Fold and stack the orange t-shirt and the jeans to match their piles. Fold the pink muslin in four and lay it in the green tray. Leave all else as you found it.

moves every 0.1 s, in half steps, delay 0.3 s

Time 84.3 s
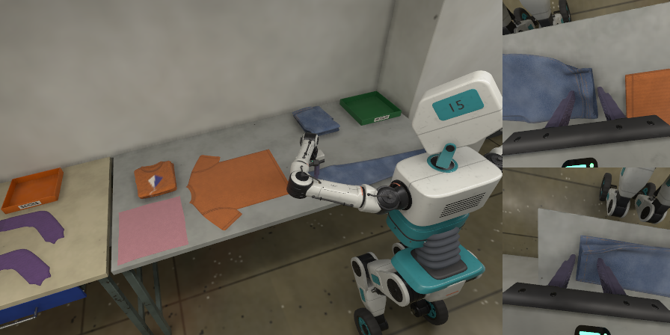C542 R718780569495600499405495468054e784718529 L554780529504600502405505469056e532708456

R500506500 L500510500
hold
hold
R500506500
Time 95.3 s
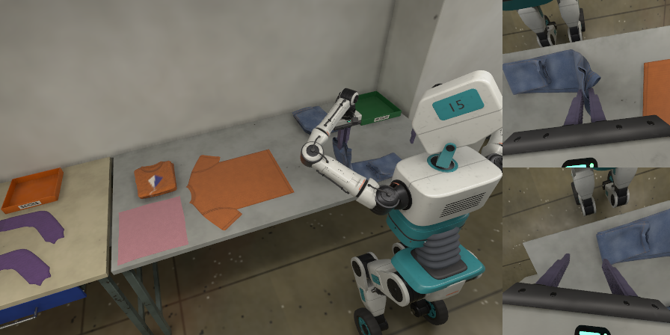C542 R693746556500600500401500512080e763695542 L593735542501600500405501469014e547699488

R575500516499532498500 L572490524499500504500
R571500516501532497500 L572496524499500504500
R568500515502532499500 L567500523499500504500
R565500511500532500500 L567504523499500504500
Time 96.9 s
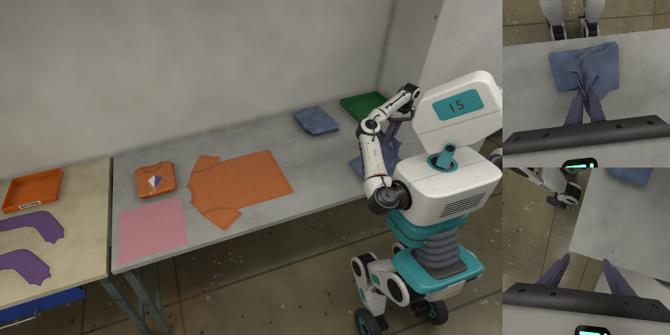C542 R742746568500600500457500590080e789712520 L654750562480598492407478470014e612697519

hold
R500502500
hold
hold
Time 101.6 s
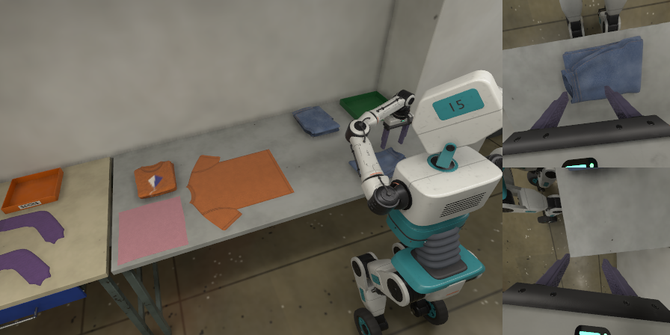C542 R740747568500600500497500600080e789711520 L658753562500600501405501468090e598698518

R470504500499528503500 L438482466e435488476
R466506499499528503500 L432484462e430488469
R464506500497530503500 L429486459
R460506501497530503500e487484513 L424486458
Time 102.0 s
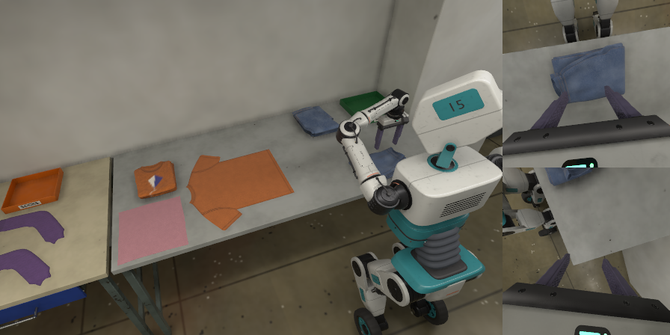C542 R734747569498600498521502598080e787709523 L645749555500600501405500469090e583695514

R458506500499528503500 L422488457
R455508499499528503500 L421490455
R453510499499528503500 L422492457
R453510497497528503500 L424494456
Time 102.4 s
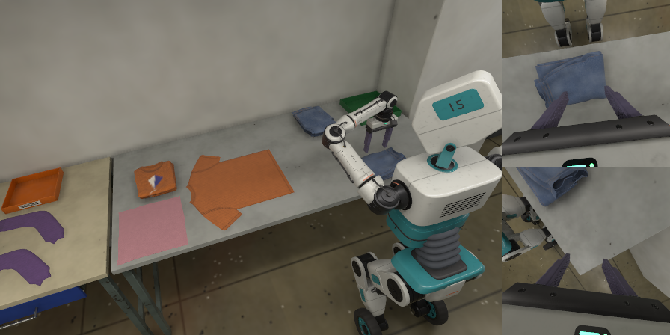C542 R727749569496600497540505592080e785707525 L631746547500600501405500468090e571694508

R450510496497528503500 L426496456e443504444
R446510497497528503500 L431496458e449492437
R439510496497528503500 L434498461e454490435
R425514492497528503500 L433500460
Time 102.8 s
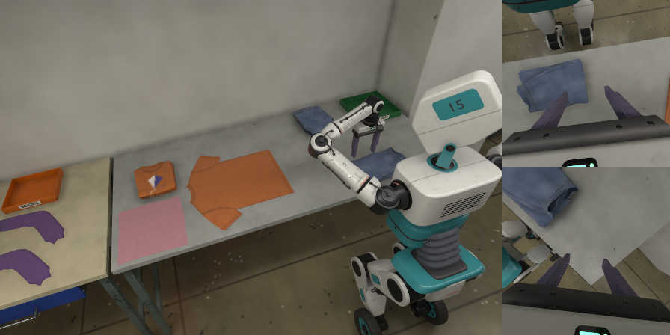C542 R715751568493600496561507579080e780704530 L612744536500600501405500469090e553696493

R411518488497528503500 L433500458
R400520486496528506500e445476538 L433500458
R395524483496528506500e439474538 L433500458
R397528485495528504500e436478537 L435500459
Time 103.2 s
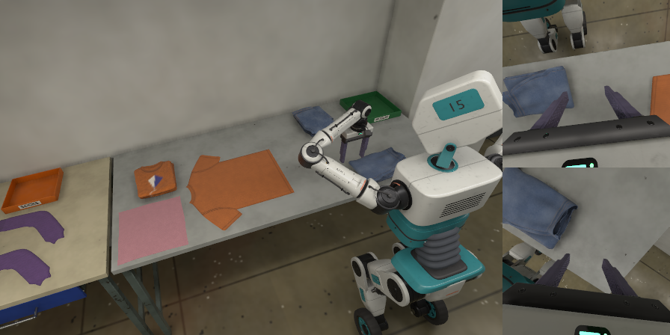C542 R699754566491599495576510564080e772700537 L597744527500600501405500469090e542697479

R406532486495528504500 L440500459
R427536489496528506500 L444500460
R447542493496528506500 L449500463
R469552496498520505500 L457500466
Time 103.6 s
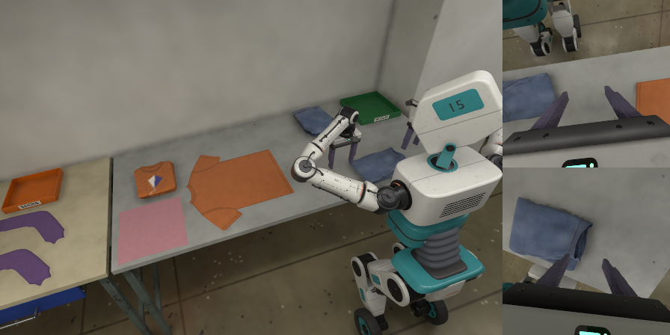C542 R677760563487599494588514546080e758695545 L583744518500600501405500469090e535702465

R489562499499510503500 L464500470
R500558500 L475500477
R500546500 L486500484
R500524500
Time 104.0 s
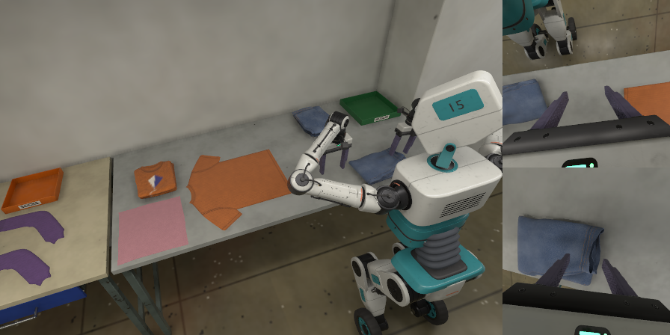C542 R669772562484598494593517532080e753698549 L573744510500600501405500469090e532706454

hold
R501500502 L500500500
hold
hold
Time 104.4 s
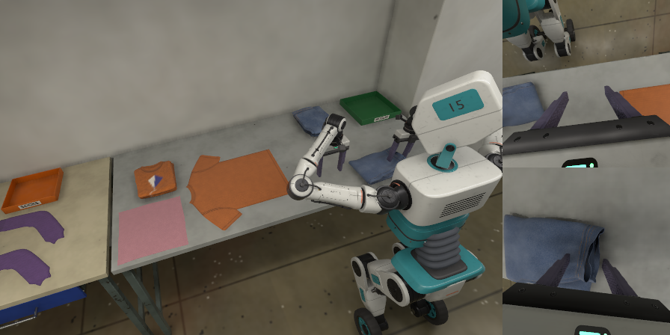C542 R669778561484598494593518532080e753701550 L572744508500600501405500469090e532707452

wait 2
R500502500
R500504500
R500506500
hold
R500504500
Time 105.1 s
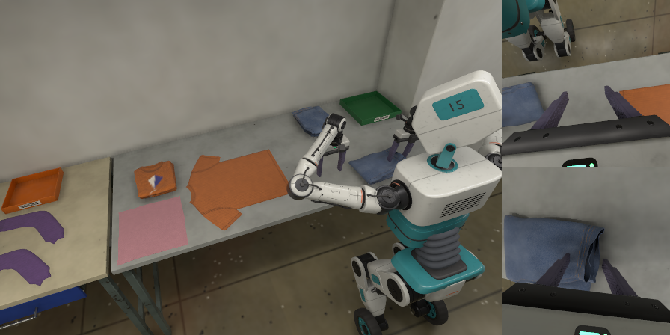C542 R669778562483598494593518532080e753701550 L571744508500600501405500469090e532707452

R500504500
R500504500
R500504500
hold
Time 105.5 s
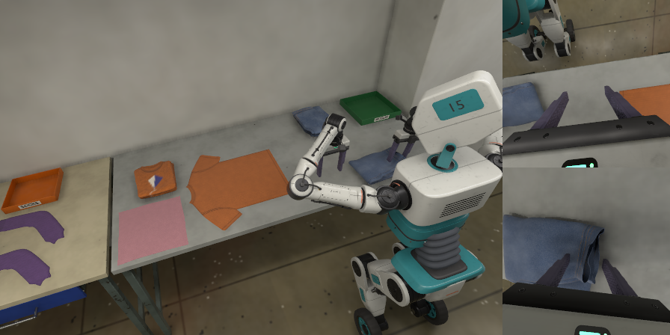C542 R669779562483598494593518532080e753701550 L571744508500600501405500469090e532707452

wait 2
R498504501
hold
R500506500
hold
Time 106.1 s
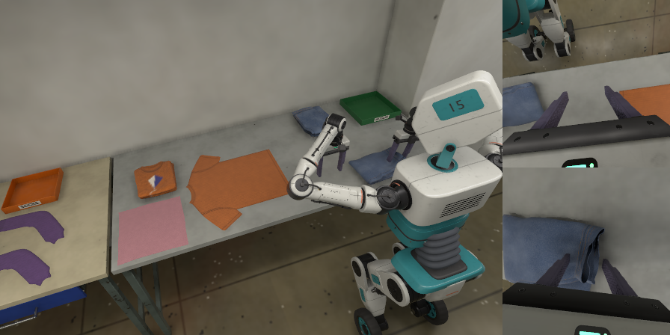C542 R669779562483598494593518532080e753702550 L572744508500600501405500469090e532707452

R497506499500502500494
R495506498499502503500
R490506495498500505485
R487506494498500505500
R490504497499500503492
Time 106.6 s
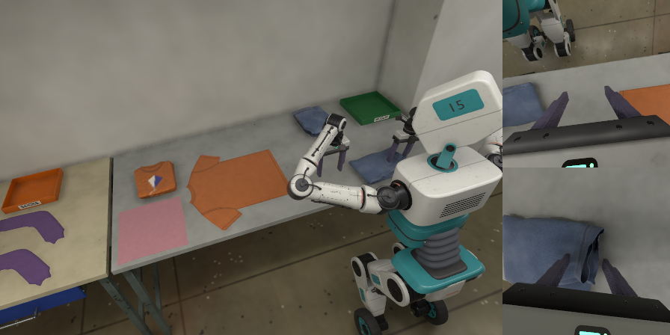C542 R669779562483598494593518531081e753702550 L572744508499600501405500469090e532707452

R490504497498500505500
R492504496498500505490
R490504497498500505500
R490504497499500504490
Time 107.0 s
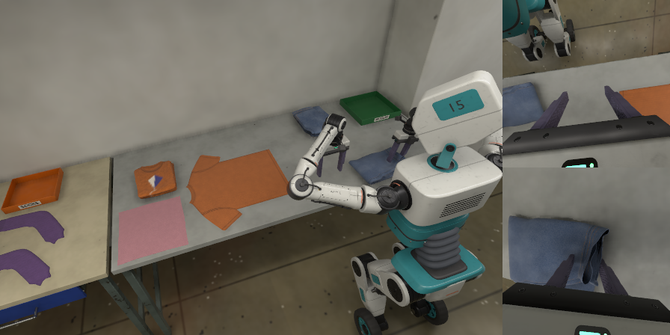C542 R667779561479597492592522531058e754703550 L571744508500600501405500469090e532707452

R490504495499500504500
R490506495499500503490
R490504495497500503500
R492506496497500503490
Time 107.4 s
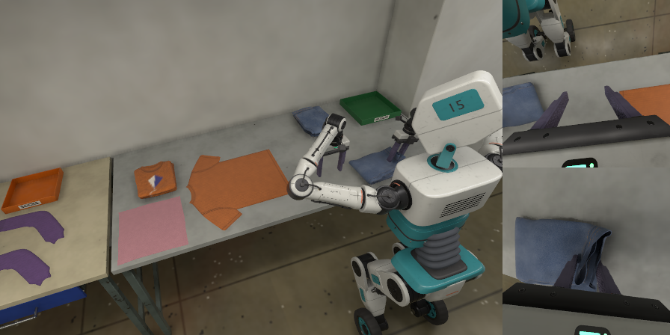C542 R665779560475596492591527531041e755704550 L572744508500600501405500469090e532707452

hold
R497506497498500501490
hold
R497508499500500500500
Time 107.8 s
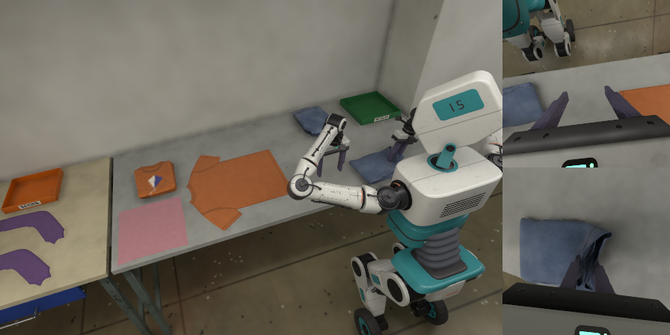C542 R663779560472596491591529530028e755704550 L572744508499600501405500469090e532707452

hold
R499506498500500500490
R499506498500500500490
R499508498499500498490
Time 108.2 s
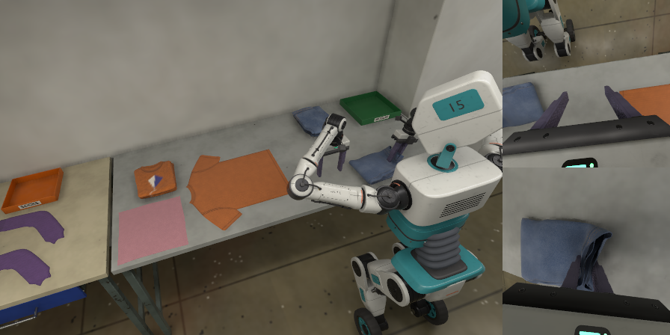C542 R663778560472595490591530530025e755704550 L572744508499600501405500469090e532707452

R499508498499500498490
R497508499499500498490
hold
hold
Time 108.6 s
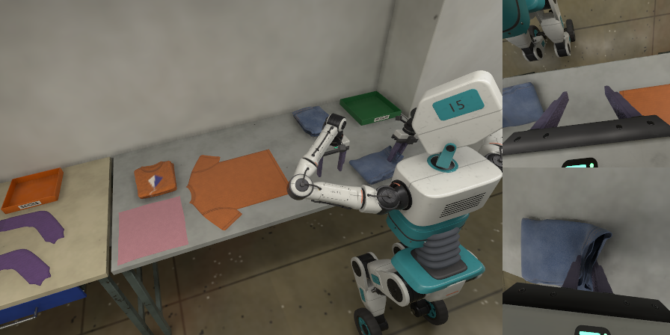C542 R663778560472596491591530530023e755704550 L572744508500600501405500469090e532707452

R499508498
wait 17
R499494496
R497476497499500498500
R497458499501500496490
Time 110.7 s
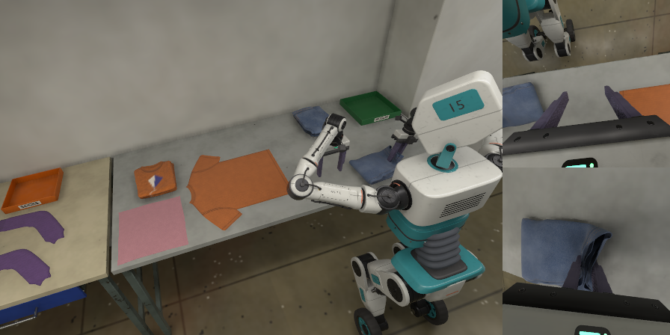C542 R663778560472596491591529530022e755704550 L572744508499600501405500469090e532707452

R498442501502500495490
R500434500502498493490
R503434501504498492500
R506436504503496490500 L500500500
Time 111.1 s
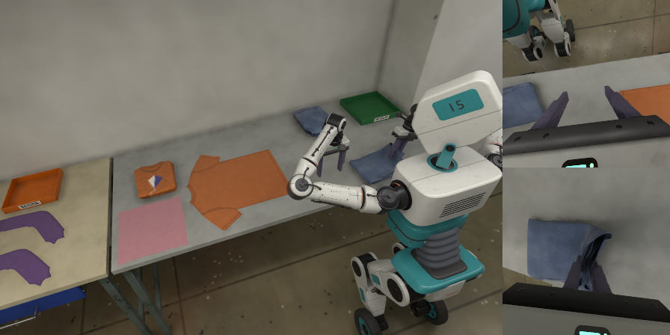C542 R663771559474596491591528531021e754702550 L571744508500600501405500469090e532707452

R508438506503496490500
R508450506504496492500
R508466504502498495500e493476492
R504482501
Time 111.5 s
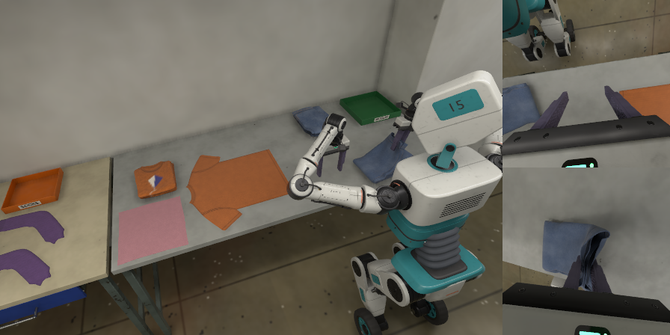C542 R663757560480598493592521533021e751695549 L571744508499600501405500469090e532707452

hold
hold
hold
hold
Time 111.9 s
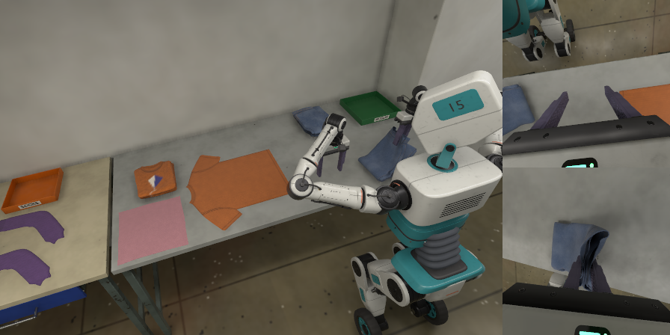C542 R665751561483598494592518535020e749690548 L571744508500600501405500469090e532707452

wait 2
R508478506501498497500
R518456511502494495500
R527434516504490492500
R532424519505488490500
R532424521505488490500
R535436522504486488500
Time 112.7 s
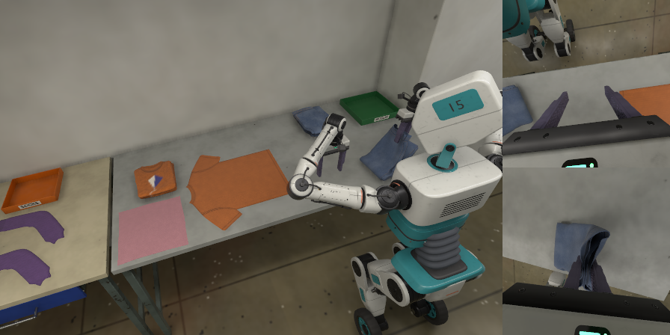C542 R666747562485599494592516537020e749689547 L571744508500600501405500469090e532707452

R535450522507484489500
R533462522508480491500
R535470522508478491500
R533474522508476491500e505488490
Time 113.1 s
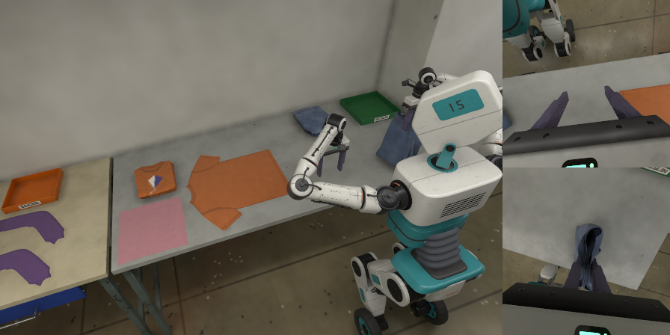C542 R675730567494600497588507547020e747683544 L571744508499600501405500469090e532707452

R533476522510476492500e507482485
R533476522510474492500e509478482
R533478522508474491500e510478480
R533480522508476491500e509478478
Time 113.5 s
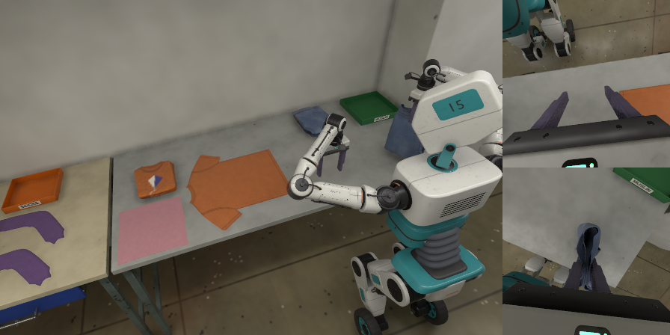C542 R681724571499600502580500560019e747681543 L572744508500600501405500469090e532707452

R533482522509476490500e511480477
R533484522510474492500e514484478
R531486521508474493500e516492486
R531488521508476491500e516500492
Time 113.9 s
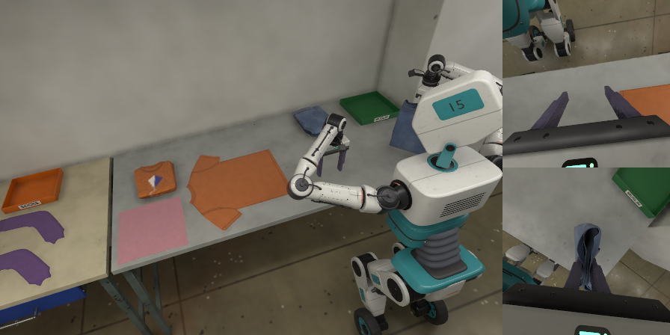C542 R689720577505599509565490575019e750676538 L571744508500600500405500469090e532707452

R533490522509476490500e517504494
R532492521510476492500e519508493
R525494517506480494500e515506495
R517496513504486494500
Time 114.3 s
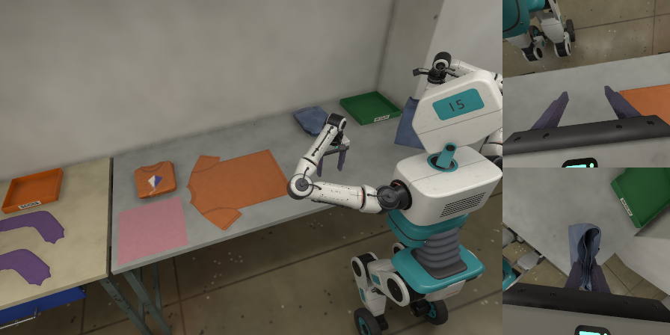C542 R696717582508598517548481585018e754675536 L572744508500600501405500469090e532707452

hold
hold
R500498500500500500500
hold
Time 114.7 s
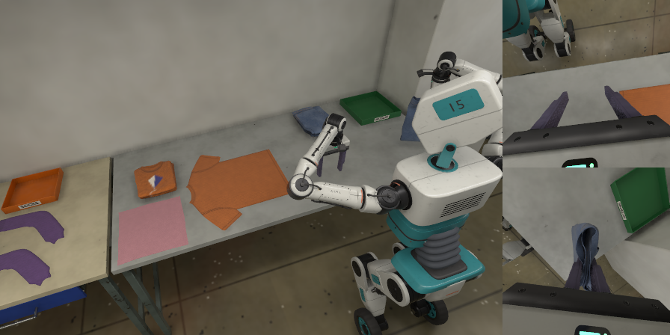C542 R701716585510597523536475590018e756677535 L572744508500600501405500469090e532707452

hold
R499498498 B501500503
B502500511
B505500523
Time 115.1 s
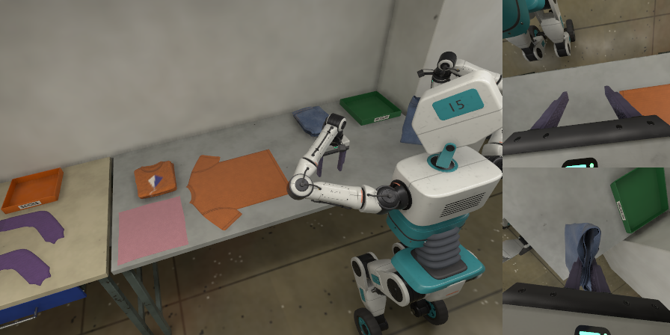C542 R701716585510597523536475590018e756677535 L572744508500600501405500469090e532707452

L497500499 B507500536
R496498501 B509500547
L499500498 B511501556
R497498499500498500500 B513501564
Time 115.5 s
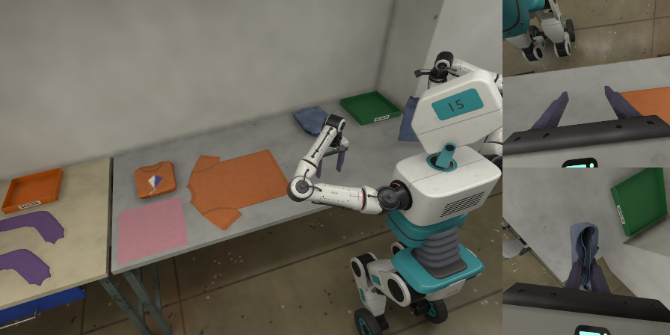C542 R695716588508597523531475592018e750677542 L569744505499600501407500464090e531707445

B514501570
L499500498 B515501574
L499500498 B516501576
L499500498499498498500 B515501576
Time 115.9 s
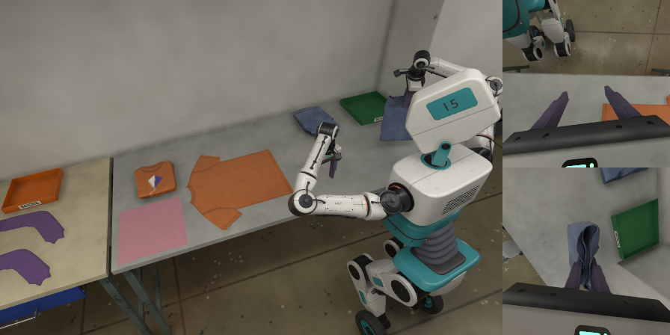C542 R667716595504597524514476596018e729677561 L559744490499600501415500448090e533707424

L500500500 B514501573
B514501569
B513501562
B511501554
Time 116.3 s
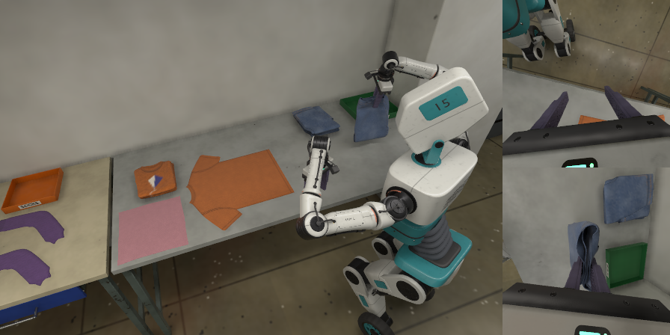C542 R632716597499597524491476597018e700677578 L550744470500600500430500429090e540707399

B508500544
B506500534
R503498501500500500490 L501500502 B504500522
hold
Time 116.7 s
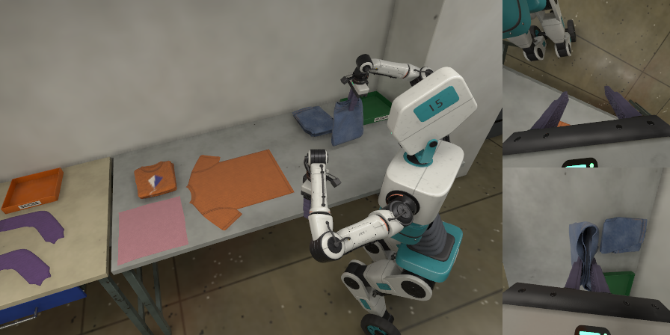C542 R604716593494597524474476593018e676676586 L546744453500600500444500417090e549707383

R503498501 L501500502498502501500
hold
hold
R499498498500500500492
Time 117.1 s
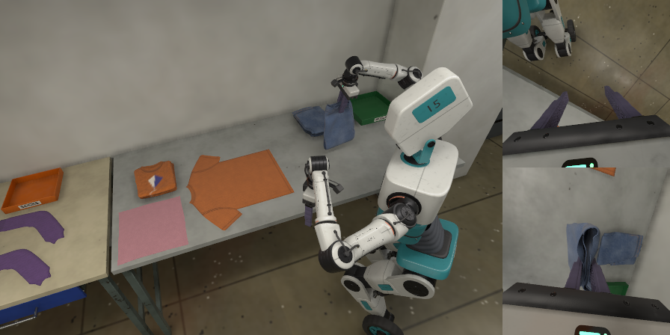C542 R596716591493597523469476592018e671677587 L546744448500600500448500415090e551707380

R502498499500500500492
R502498499500500500492
hold
hold
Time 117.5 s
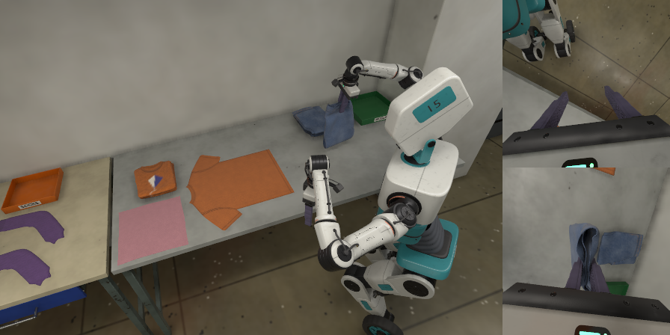C542 R596716591493597523469476592017e671677587 L546744448500600500447500415090e551707380

hold
hold
hold
hold
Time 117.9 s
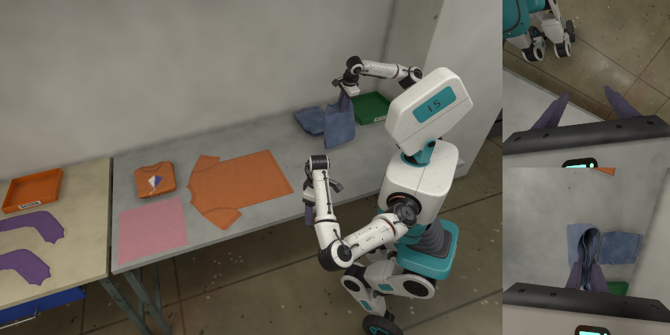C542 R597716591493597523470476592017e671677587 L546744448500600500447500415090e551707380

hold
hold
hold
hold
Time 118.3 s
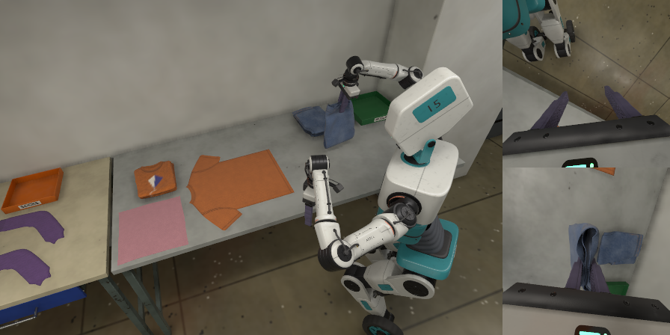C542 R597716591493597523470476592017e671677587 L546744448500600500447500415090e551707380

R494498515502500499500
R490498531504500501500
R485498548505500502500
R482496557508498504500
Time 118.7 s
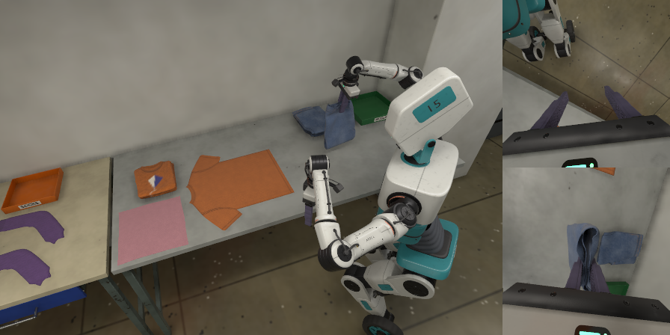C542 R596716591493597524470475592017e671677587 L546744448500600500447500415090e551707380

R479496562508498504500
R478496560510500503500
R478496560510500503500
R478498560510500503500
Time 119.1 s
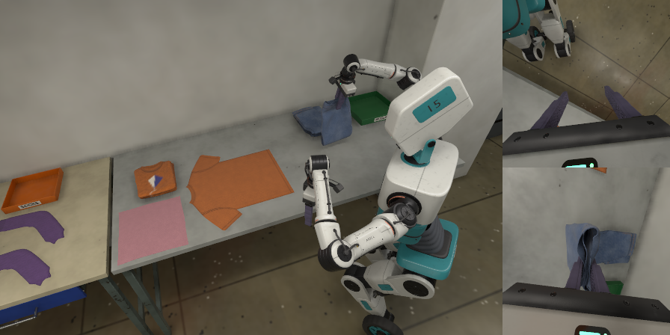C542 R593716602491596527470471591017e669678588 L546744448500600500447500415090e551707380

R479500562507500502500
R481504562507500502500
R479508562508500504500
R478512560508500504500
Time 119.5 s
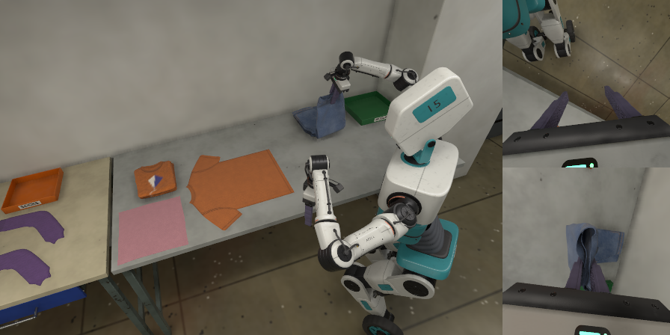C542 R588716615489594532470466589017e665680588 L546744448500600500447499415090e551707380

R480514560507500502500
R482516557509500501500
R482522553510500503500
R482528551510498503500
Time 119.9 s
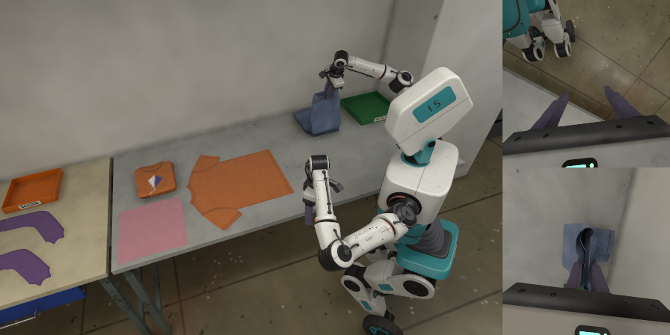C542 R584719629488593536471462588016e660682589 L546744448500600500447499415090e551707380

R483536550508500504500e493514504
R485540548508500504500
R485540548508500504500
R485540548507500502500
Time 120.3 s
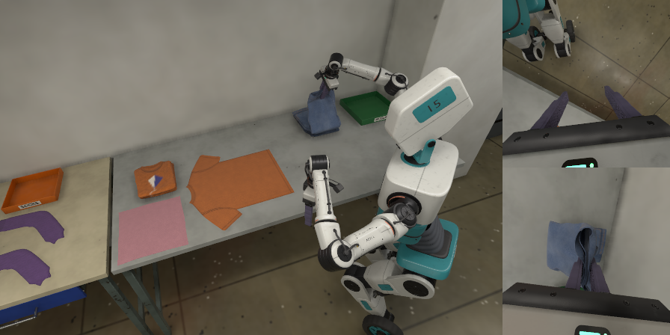C542 R580725641487590541471457585016e656686590 L546744448500600500447499415090e551707380

R486542545
R485542543505500502500
R485542543505500502500
R486544541
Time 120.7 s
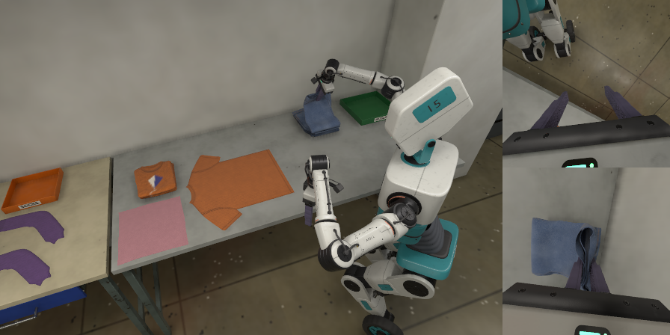C542 R576734651486588545472453584016e652691591 L546744448500600500447500415090e551707380

R488546538504500501500
R488546538
R487548536
R488550534
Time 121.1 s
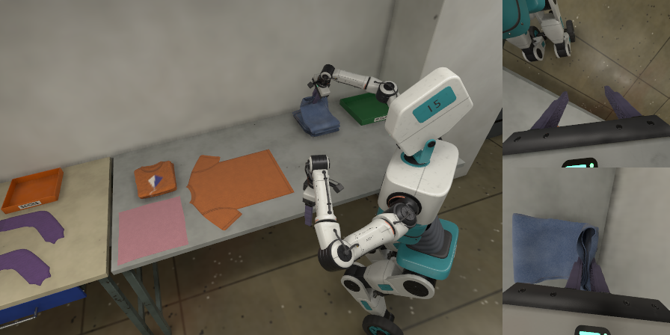C542 R573744660485587546472451583016e647697591 L546744448500600500447500415090e551707380

R491540524
R493526517
R497512510503500501500
hold
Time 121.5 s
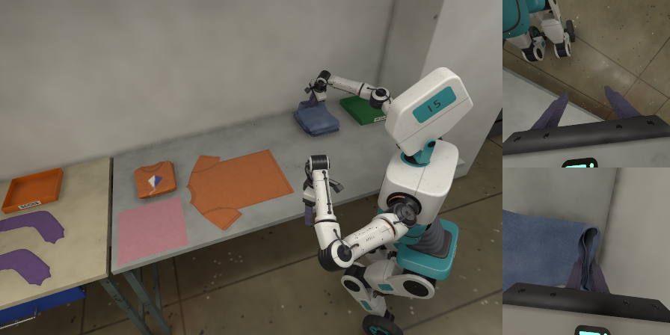C542 R571755668485587547472451582016e640705590 L546744448500600500447499415090e551707380

hold
hold
R499500503
R498508507503500503500
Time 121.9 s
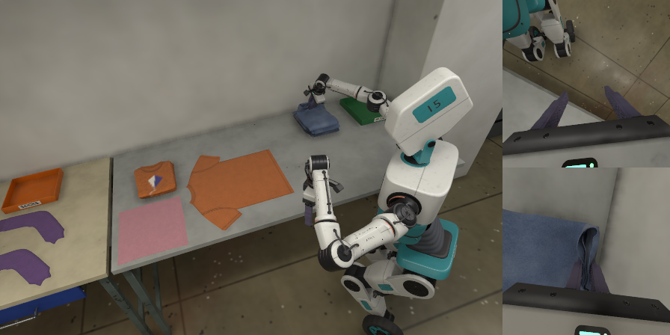C542 R570758669484587548472450582016e639706590 L546744448500600500447500415090e551707380

R497516510508500506500
R498518513509500508500
R496518514509500508500
R496520514508498506500
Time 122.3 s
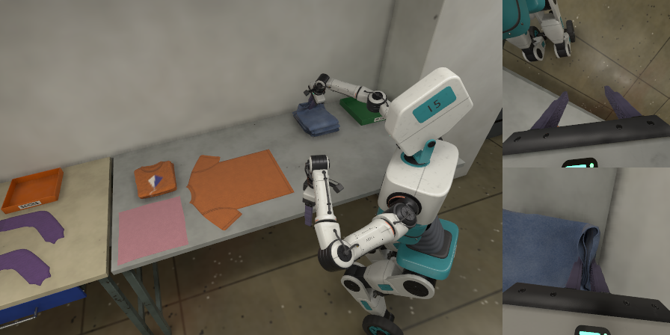C542 R570759670483586549473448581016e641706591 L546744448500600500447500415090e551707380

R498520513508498506500
R499518511
hold
hold
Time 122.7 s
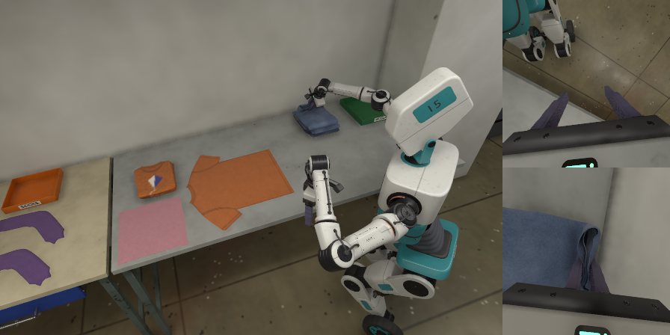C542 R570762672479582554475442578016e646707594 L546744448500600500447500415090e551707380

hold
R499516509502502499514
R499514515504502501500
R498512520506500504540
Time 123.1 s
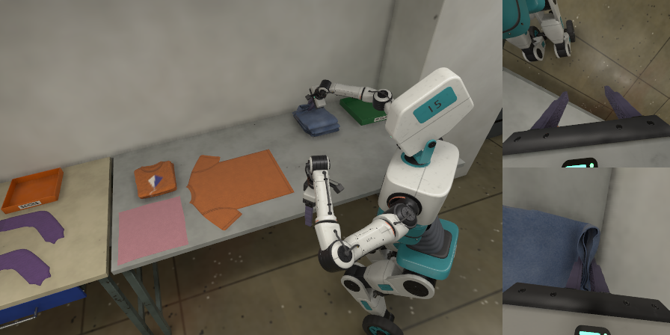C542 R569762672478581554475441577016e647707594 L546744448500600500447500415090e551707380

R498512518506500504500
R499516511505500502535
R500510506504500501500
R503510501500500500500
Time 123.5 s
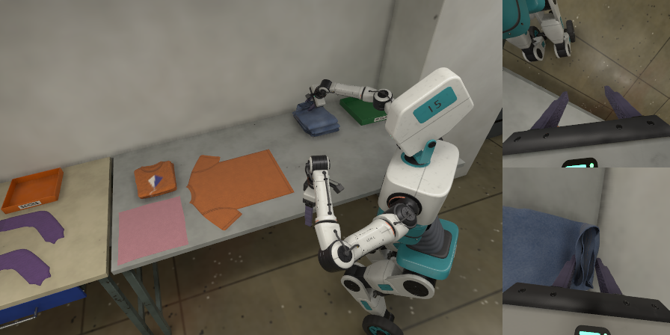C542 R569759675475577558478437574053e648707594 L546744448500600500447500415090e551707380

R504512499
hold
hold
hold
